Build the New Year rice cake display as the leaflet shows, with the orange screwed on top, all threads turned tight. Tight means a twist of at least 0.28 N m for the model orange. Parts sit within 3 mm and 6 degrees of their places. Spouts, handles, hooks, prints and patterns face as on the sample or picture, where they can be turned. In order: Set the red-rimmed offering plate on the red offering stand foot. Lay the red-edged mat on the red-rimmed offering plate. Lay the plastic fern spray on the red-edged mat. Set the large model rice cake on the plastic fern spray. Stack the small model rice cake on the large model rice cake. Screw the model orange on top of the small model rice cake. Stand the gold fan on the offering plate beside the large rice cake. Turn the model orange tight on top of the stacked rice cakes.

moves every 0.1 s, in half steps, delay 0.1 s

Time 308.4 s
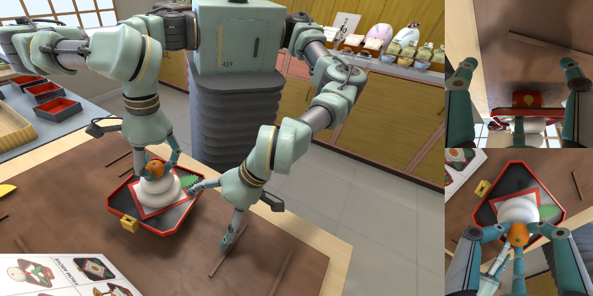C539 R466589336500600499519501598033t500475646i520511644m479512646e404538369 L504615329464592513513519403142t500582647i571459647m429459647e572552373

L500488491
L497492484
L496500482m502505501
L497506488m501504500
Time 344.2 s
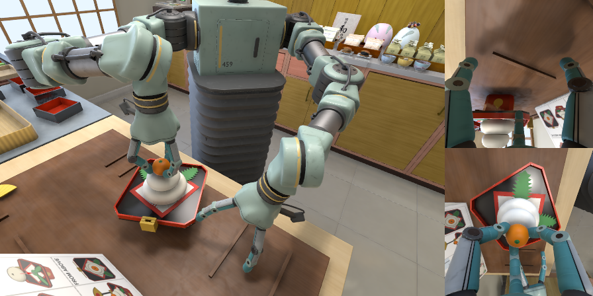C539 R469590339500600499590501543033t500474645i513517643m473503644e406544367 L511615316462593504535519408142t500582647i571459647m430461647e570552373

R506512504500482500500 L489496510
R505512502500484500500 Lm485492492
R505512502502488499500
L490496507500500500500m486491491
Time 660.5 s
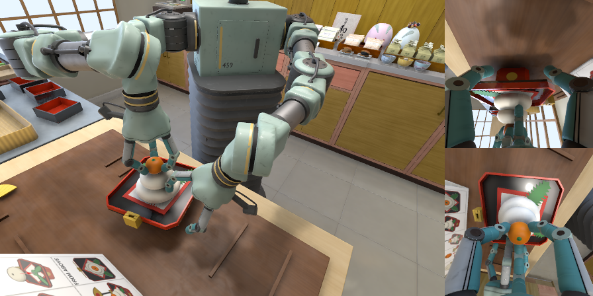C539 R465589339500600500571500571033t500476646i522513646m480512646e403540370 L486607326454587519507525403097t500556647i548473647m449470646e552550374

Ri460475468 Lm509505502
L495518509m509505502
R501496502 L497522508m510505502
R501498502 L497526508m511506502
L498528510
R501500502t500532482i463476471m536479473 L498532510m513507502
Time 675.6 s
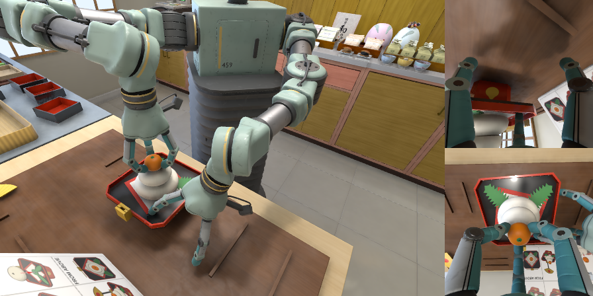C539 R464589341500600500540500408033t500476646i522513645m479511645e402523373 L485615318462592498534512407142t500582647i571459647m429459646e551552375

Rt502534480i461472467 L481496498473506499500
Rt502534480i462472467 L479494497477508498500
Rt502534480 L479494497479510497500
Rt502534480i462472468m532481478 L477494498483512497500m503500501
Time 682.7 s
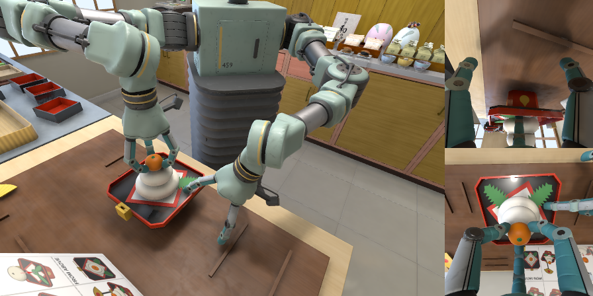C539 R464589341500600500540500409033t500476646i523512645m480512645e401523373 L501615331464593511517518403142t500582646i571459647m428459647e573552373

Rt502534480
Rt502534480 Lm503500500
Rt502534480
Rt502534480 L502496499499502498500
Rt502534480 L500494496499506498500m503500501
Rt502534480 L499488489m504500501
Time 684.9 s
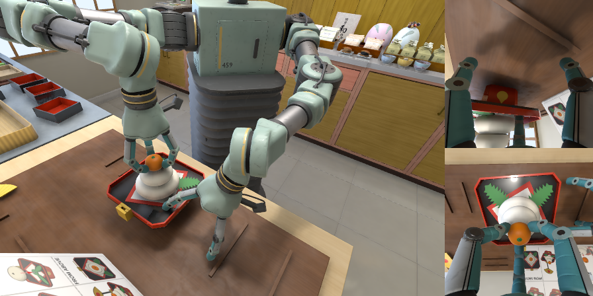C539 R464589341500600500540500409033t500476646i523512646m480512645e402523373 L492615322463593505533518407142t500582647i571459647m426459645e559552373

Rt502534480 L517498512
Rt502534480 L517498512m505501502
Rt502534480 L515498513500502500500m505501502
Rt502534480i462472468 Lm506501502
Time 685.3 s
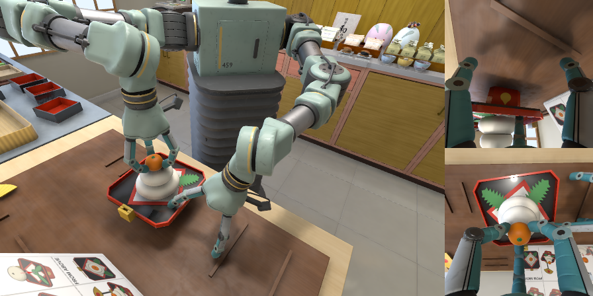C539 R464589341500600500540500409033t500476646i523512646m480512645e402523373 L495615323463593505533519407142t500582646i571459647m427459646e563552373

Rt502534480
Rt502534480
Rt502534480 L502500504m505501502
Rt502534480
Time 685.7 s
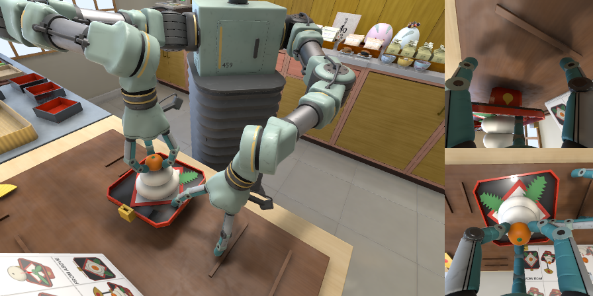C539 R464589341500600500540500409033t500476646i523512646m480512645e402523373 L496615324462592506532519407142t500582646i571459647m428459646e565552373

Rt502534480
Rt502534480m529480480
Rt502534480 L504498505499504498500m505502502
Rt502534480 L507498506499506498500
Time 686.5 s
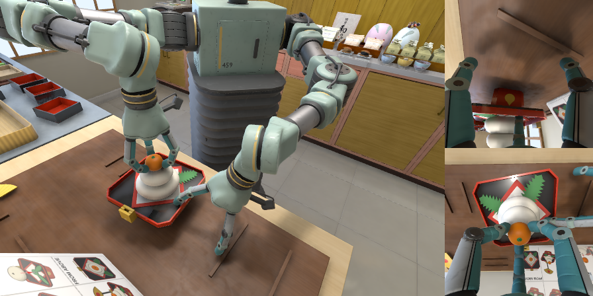C539 R464589341500600500540500409033t500476646i523512646m480512645e402523373 L497615325463593507530519406142t500582646i571459647m428459646e566552373

Rt502534480 L510498513m506501502
Rt502534480 L508498512
Rt502534480 L506498508
Rt502534480
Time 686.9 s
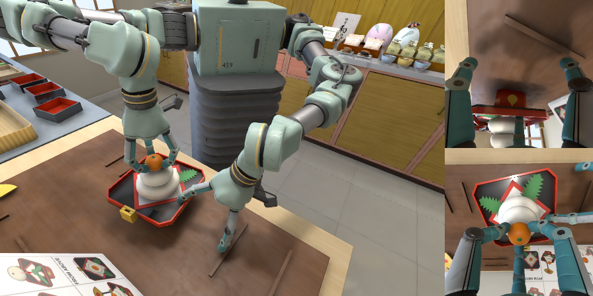C539 R464589341500600500540500409033t500476646i523512646m480512645e402523373 L499615326463593507530518406142t500582646i571459647m429460647e569552373

Rt502534480i462473468 Lm506500502
Rt502534480 L502500504
Rt502534480
Rt502534480
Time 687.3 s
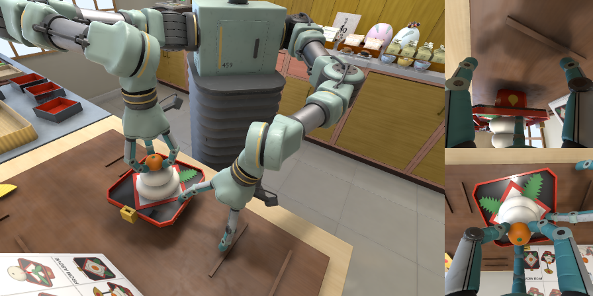C539 R464589341500600500540500409033t500476646i523512646m480512645e402523373 L499615327463593507530518406142t500582646i571459647m429459647e570552373

Rt502534480 L501498502
Rt502534480 L500494500m505500502
Rt502534480 L501488502499502498500
Rt502534480 L504480505499506498500
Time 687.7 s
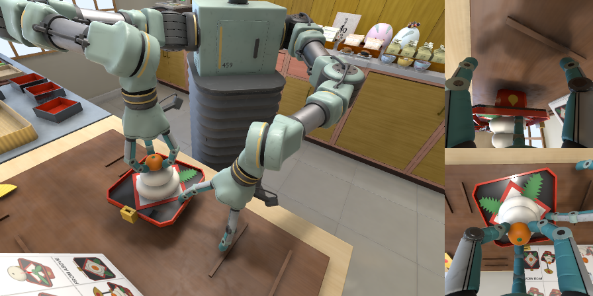C539 R464589341500600500540500409033t500476646i523512645m480512645e402523373 L499615327463593507530519406142t500582646i571459647m430459647e570552373

Rt502534480 L513476518500512500500
Rt502534480 L520476535500516500500m501500500
Rt502534480 L520482557500520500500m497500499
Rt502534480m529479479 L512488578500522500500m496500498
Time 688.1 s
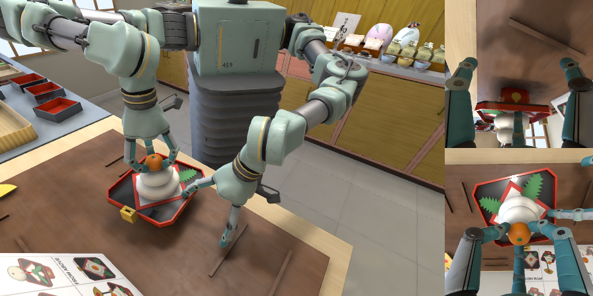C539 R464589341500600500540500409033t500476646i523512646m480512645e402523373 L501612329464593508525518405142t500582646i571459647m434459648e572549373

Rt502534480 L496492592500518500500
Rt502534480 L479496598500512500500m498500499e531512505
Rt502534480 L468500588
Rt502534480 L462506570m499500500
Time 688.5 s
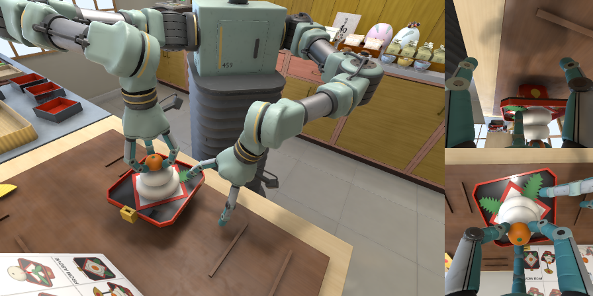C539 R464589341500600500540500409033t500476646i523512645m480512645e401523374 L501610342465593511515518403142t500582647i571459647m430459647e580549374

Rt502534480 L470512545
Rt502534480 L481520526
Rt502534480 L492520510
Rt502534480 L501516502
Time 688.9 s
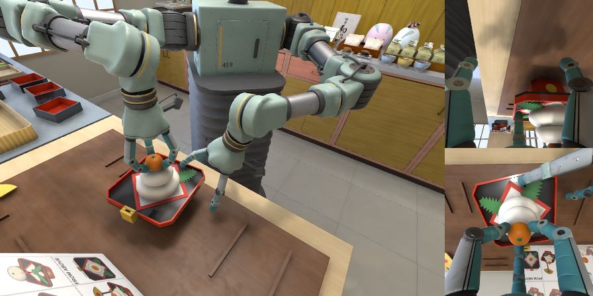C539 R464589341500600500540500409033t500476646i523512645m480512645e401523373 L496612351465593512514518403142t500582646i571459647m429459647e580551374

Rt502534480 L505510497
Rt502534480 L511504495
Rt502534480 L512502492
Rt502534480 L513500490
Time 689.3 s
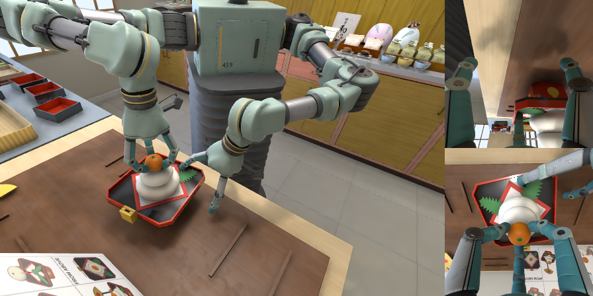C539 R464589341500600500540500409033t500476646i523512645m480512645e401523373 L496615351465593512514518403142t500582646i571459647m428459646e580553374

Rt502534480 L513498490
Rt502534480 L513498490m502501501
Rt502534480
Rt502534480
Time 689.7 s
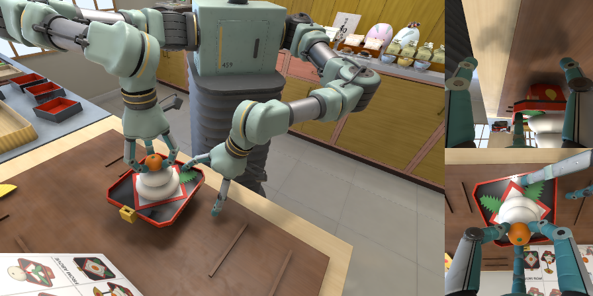C539 R464589341500600500540500409033t500476646i523512645m480512645e401523373 L498615349465593512514518403142t500582646i571459647m428458646e581553374

Rt502534480 Lm503502501
Rt502534480
Rt502534480
Rt502534480 Lm503502501
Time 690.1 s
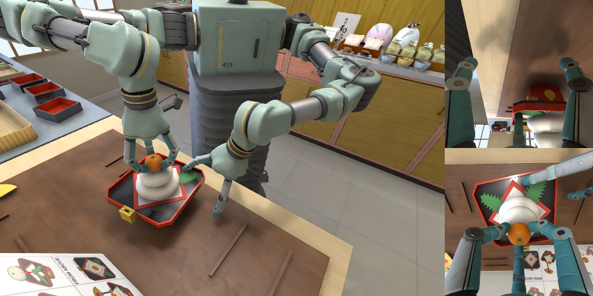C539 R464589341500600500540500408033t500476646i523512645m480512645e401523373 L498615348465593512514518403142t500582646i571459647m428458646e581553374

Rt502534480
Rt502534480
Rt502534480 L502500499m502502502
Rt502534480
Rt502534480 Lm502503502
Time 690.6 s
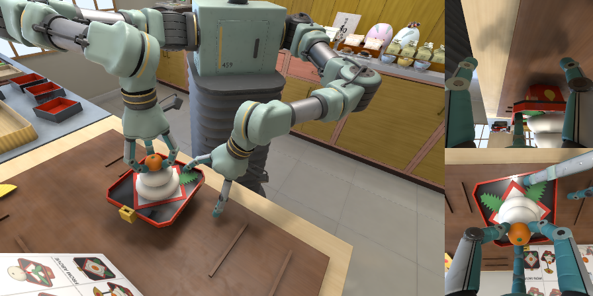C539 R464589341500600500540500408033t500476646i523512645m480512645e401523373 L498615348465593512514518403142t500582646i571459647m429458646e581553374

Rt502534480
Rt502534480
Rt502534480 Lm503503501
Rt502534480
Rt502534480 Lm503503501
Rt502534480 L502500499
Rt502534480 L505500497
Rt502534480m529480480 L508500494
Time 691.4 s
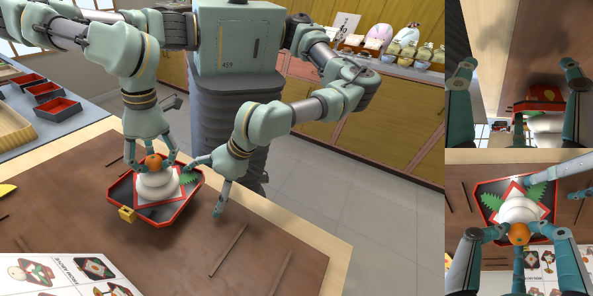C539 R464589341500600500540500408033t500476646i523512645m480512645e401523373 L498615348465593512514518403142t500582646i571459647m429459646e581553374

Rt502534480 L510498493m503504502
Rt502534480 L507498492
Rt502534480 L506498493
Rt502534480
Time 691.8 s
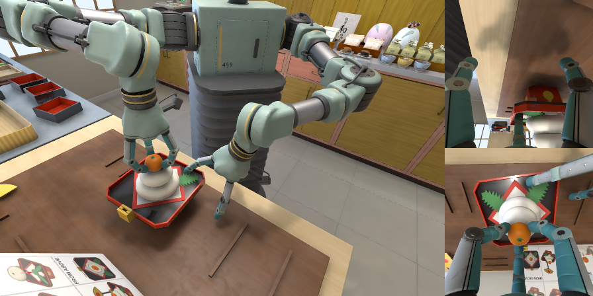C539 R464589341500600500540500408033t500476646i523513645m480512645e401523373 L500615347465593512514518403142t500582646i571459647m428459646e581553374

Rt502534480
Rt502534480 L503500501m504504502
Rt502534480
Rt502534480
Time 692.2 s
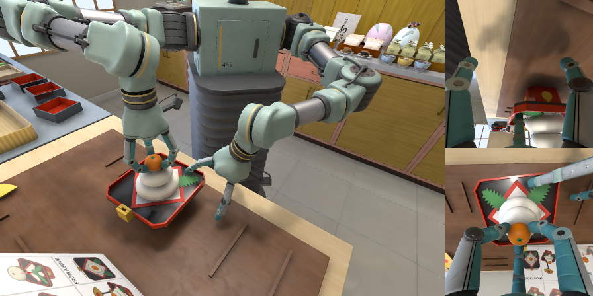C539 R464589341500600500540500408033t500476646i522513645m479512645e401523373 L500615346465593512514518403142t500582646i571459647m428459646e581553374

Rt502534480
Rt502534480i463472468 L499496503t500491500i492504500m509505500
R500506504t502534480 L497490503t500487500i489506500m511506500
Rt502534480m529481480 L495482504t500489500i490506500m511506501
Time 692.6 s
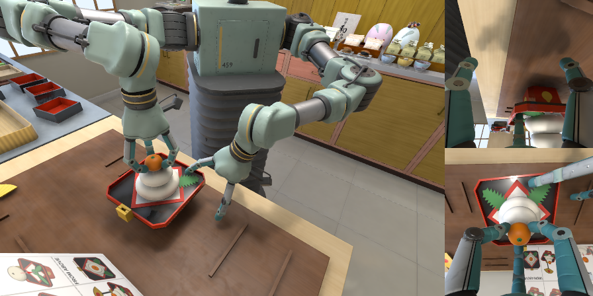C539 R464589341500600500540500408033t500476646i522513645m479512645e401523373 L500615346465593512514518403142t500580647i569460647m429460646e581553374

Rt502534480 L496476506t500492500i491505500m512507501
Rt502534480 L498468505t500494500i491506500m512507501
Rt502534480 L500464504t500495500i491506500m510506500
Rt502534480 L500464500t500495500i492505500m509505500
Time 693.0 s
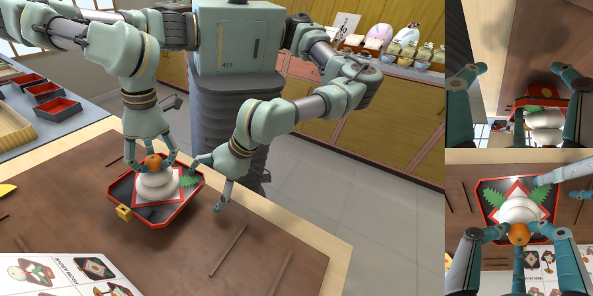C539 R464589341500600500540500408033t500476646i522513645m479512645e401523373 L499612346465593512514518403115t500566647i556468647m443467647e581551374

Rt502534480 L497472495501502502500t500494500i496502500m504502500
Rt502534480 L496478486t500493500i497501500m503502500
Rt502534480 L493478481502504504500t500499500i494503500m506503500
Rt502534480 L491478476502504504500t500488500i477513497m523513497
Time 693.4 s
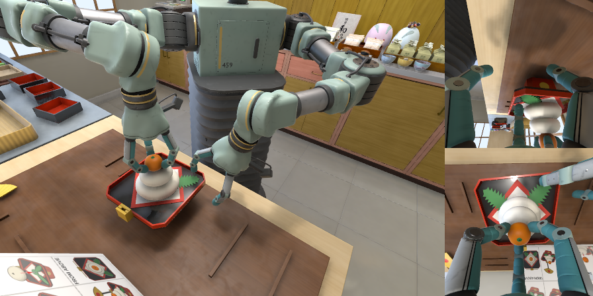C539 R464589341500600500540500408033t500476646i522513645m479512645e401523373 L499607346465593513514518403099t500559647i549472647m450472647e580548374

Rt502534480i463471468 L489476472503504505500t500497500i500500499m501500500
Rt502534480 L488476468503504505500i506497500m494497500
Rt502534480 L487478466503504505500
Rt502534480 L483480468503506505500
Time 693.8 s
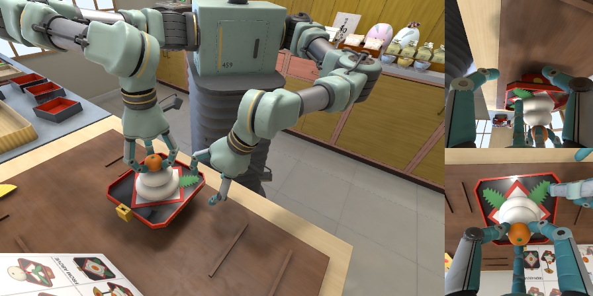C539 R464589341500600500540500408033t500476646i523512646m479512645e401523374 L497604341463592515511520403085t500553647i543475646m458475647e577546373

Rt502534480 L479484470501506506500m498499500
Rt502534480 L478488471501506506500
Rt502534480 L478492471501504506500
Rt502534480 L477496473503504505500
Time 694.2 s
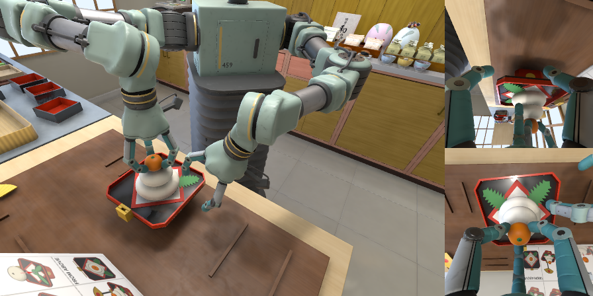C539 R464589341500600500540500408033t500476646i523512646m479512645e401523374 L494602335460590517507522403094t500555647i548473647m452473647e570545373

Rt502534480 L477498475503504505500
Rt502534480 L481502482
Rt502534480 L485506491
Rt502534480 L489512501
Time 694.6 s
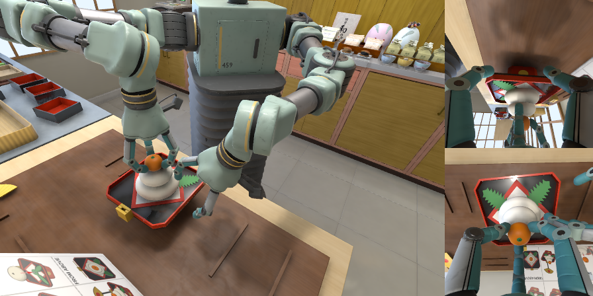C539 R464589341500600500540500408033t500476646i523512646m480512645e401523374 L490601331458589520504523403094t500555647i548473647m452473647e561546373

Rt502534480 L492514506
Rt502534480 L494512507
Rt502534480
Rt502534480
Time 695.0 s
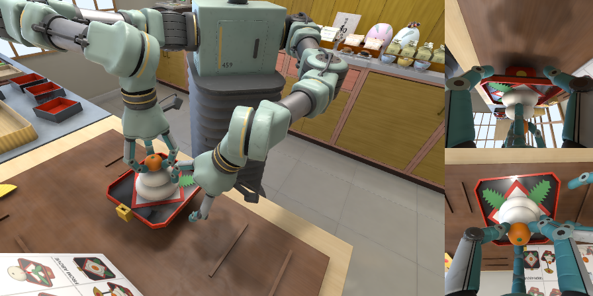C539 R464589341500600500540500408033t500476646i523512646m479512645e402523373 L488604331458589520504523403094t500555647i548473647m452473647e559547373

Rt502534480
Rt502534480 L502498504
Rt502534480m529482480
Rt502534480
Rt502534480
Rt502534480
Rt502534480 L503496505
Rt502534480
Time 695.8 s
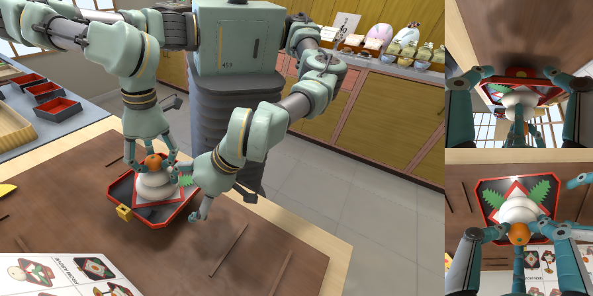C539 R464589341500600500540500408033t500476646i523512646m480512645e402523373 L488604331458589519504523403094t500555647i548473647m452473647e559547373

Rt502534480
Rt502534480
Rt502534480
Rt502534480
Rt502534480 L502498504
Rt502534480 L503500505
Rt502534480 L501504506
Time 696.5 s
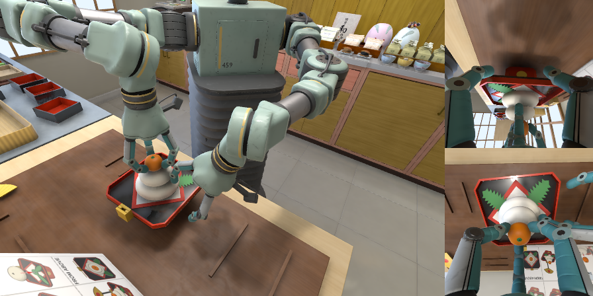C539 R464589341500600500540500408033t500476646i523512646m480512645e402523373 L488604331458589519504523403094t500555647i548473647m452473647e559547373

Rt502534480 L502506508
Rt502534480 L501508506
Rt502534480 L501508506
Rt502534480 L500506504
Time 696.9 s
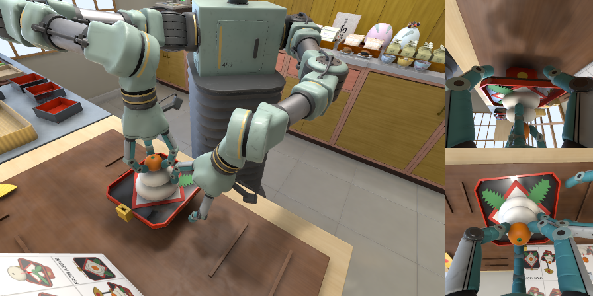C539 R464589341500600500540500408033t500476646i523512646m480512645e402523373 L488605332458589519504523403094t500555647i548473647m452473647e559548373

Rt502534480 L499504503
Rt502534480 L496504502
Rt502534480 L496504500
Rt502534480 L496502500
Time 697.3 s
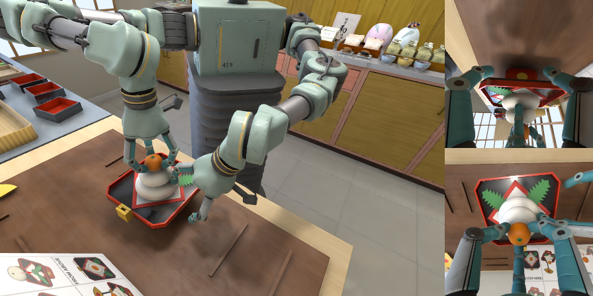C539 R464589341500600500540500408033t500476646i523512646m480512645e401523373 L488606331457588520504523403095t500555647i548473647m451472646e559549373

Rt502534480 L497502499m501501500
Rt502534480
Rt502534480 L500502500
Rt502534480 Lm501502501
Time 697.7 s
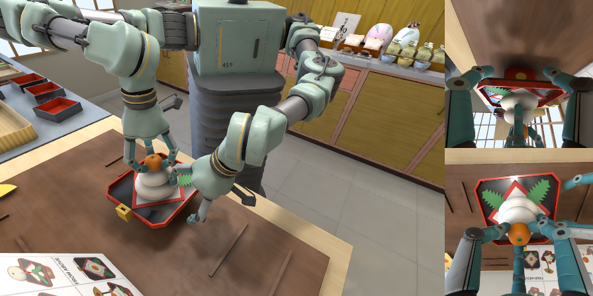C539 R464589341500600500540500408033t500476646i523512646m480512645e401523374 L487606331457588520504523403095t500555647i548473647m452471646e558549373

Rt502534480
Rt502534480 Lm501503501
Rt502534480
Rt502534480
Rt502534480 L503498505m502504501
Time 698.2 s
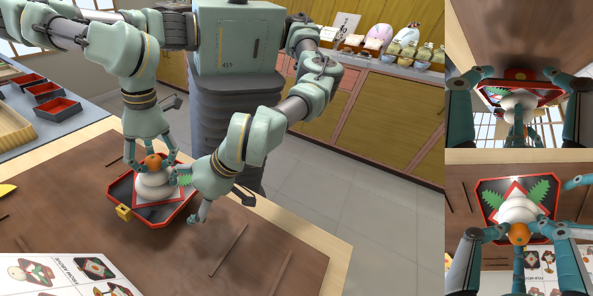C539 R464589341500600500540500408033t500476646i522512646m480512645e401523374 L487606330457588520504523403095t500555647i548473647m451471647e557549373

Rt502534480 L510494507
Rt502534480 L520496506
Rt502534480i463470468 L530502504
Rt502534480 L537510503500500500500m500499500
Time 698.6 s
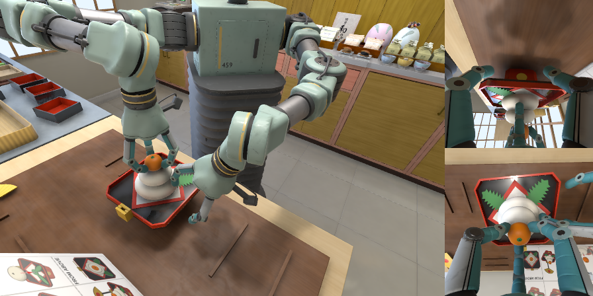C539 R464589341500600500540500408033t500476646i523512646m480512645e401523374 L488606331458589520504523403093t500555647i548473647m453475647e559548373

Rt502534480 L535522504m499498499
Rt502534480 L530530504
Rt502534480 L520534504
Rt502534480 L512528503
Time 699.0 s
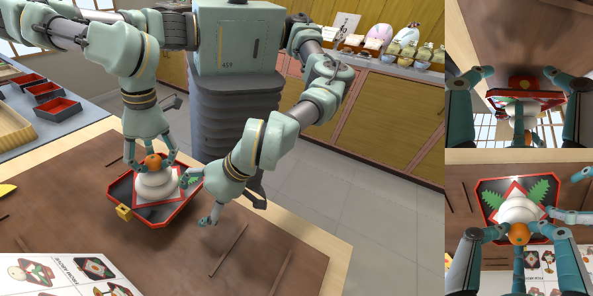C539 R464589341500600500540500408033t500476646i523512646m480512645e401523374 L494610331458588520504523403093t500555647i548473647m453473647e564550373

Rt502534480 L504520500
Rt502534480 L501512497
Rt502534480 L498506492
Rt502534480 L496500491
